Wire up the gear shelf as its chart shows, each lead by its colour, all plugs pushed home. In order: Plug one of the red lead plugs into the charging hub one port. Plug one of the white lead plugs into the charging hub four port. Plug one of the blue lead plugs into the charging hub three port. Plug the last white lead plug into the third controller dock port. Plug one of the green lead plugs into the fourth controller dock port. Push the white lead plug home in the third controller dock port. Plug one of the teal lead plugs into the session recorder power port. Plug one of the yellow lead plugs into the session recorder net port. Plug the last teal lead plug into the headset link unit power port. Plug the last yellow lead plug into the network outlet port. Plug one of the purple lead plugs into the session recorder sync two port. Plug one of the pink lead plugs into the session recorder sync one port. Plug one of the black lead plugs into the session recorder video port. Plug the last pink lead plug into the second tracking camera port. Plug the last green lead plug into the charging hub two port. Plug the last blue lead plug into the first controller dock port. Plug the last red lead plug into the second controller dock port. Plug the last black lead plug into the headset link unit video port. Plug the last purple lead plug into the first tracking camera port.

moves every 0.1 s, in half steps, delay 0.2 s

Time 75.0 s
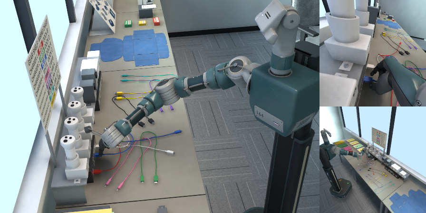C534 R422777573456590505510500600007t510533622i516564626m506545562r490543556l478542551e500719598

R558480507500444500500t503498501m500500506l500499503
R554488505500440500500t502499501i500499500m500500502r500500504
R552492506500440500500m500500502r500500502l500500502
R550492507499440498500t501500500m500500502r500500502
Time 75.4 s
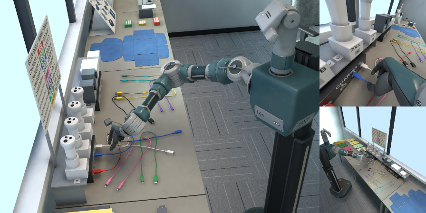C534 R435772574457590488472499596015t514526624i515569625m506544570r490541563l478539556e508710619

R549494506499440498500i500499500
R551496504500440500500m500500502r500500502l501500502
R551498504500440500500m500500502r500499501
R549498506498440501500m500500502
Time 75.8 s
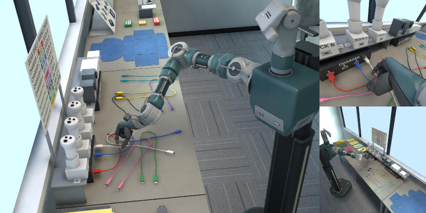C534 R446770575467590471433500574015t515526624i515568625m507543572r490541565l478539558e517696634

R550498507497440499500
R549498506499440498500e535440520
R548498504500440500500
R548500504498442501500
